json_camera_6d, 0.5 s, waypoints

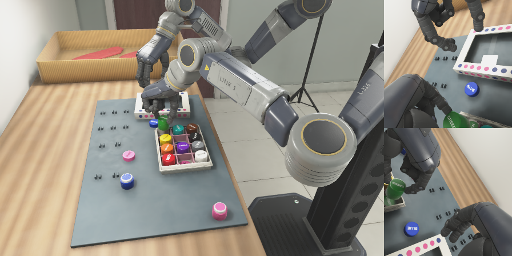R -109 -134 879, -2 82 57, -71 39 -59, 39, tips 15 20 124, 24 74 125, 6 74 125, -10 41 66, -21 39 60. L -77 -29 787, -3 82 57, 82 35 -45, 14, tips 15 -27 124, 15 -67 125, 7 -44 65, -10 -41 58, -21 -41 53. Base. Camera 513, 3 -82 -57
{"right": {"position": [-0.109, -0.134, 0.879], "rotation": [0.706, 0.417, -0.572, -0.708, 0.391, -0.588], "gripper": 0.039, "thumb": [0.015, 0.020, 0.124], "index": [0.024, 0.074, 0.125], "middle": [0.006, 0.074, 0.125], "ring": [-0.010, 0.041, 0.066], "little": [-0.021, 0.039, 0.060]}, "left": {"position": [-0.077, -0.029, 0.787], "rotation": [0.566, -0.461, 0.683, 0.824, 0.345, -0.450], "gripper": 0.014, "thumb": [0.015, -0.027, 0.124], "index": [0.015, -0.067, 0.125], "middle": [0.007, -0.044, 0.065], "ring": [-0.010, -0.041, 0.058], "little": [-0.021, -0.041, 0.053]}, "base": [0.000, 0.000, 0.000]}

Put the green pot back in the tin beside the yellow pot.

{"right": {"position": [-0.109, -0.134, 0.880], "rotation": [0.706, 0.417, -0.572, -0.708, 0.391, -0.588], "gripper": 0.039, "thumb": [0.015, 0.020, 0.124], "index": [0.024, 0.073, 0.125], "middle": [0.006, 0.073, 0.125], "ring": [-0.010, 0.041, 0.066], "little": [-0.021, 0.039, 0.060]}, "left": {"position": [-0.075, -0.016, 0.797], "rotation": [0.568, -0.461, 0.682, 0.823, 0.344, -0.452], "gripper": 0.000, "thumb": [0.016, -0.038, 0.121], "index": [0.017, -0.056, 0.122], "middle": [0.007, -0.045, 0.063], "ring": [-0.011, -0.042, 0.056], "little": [-0.022, -0.042, 0.051]}, "base": [0.000, 0.000, 0.000]}
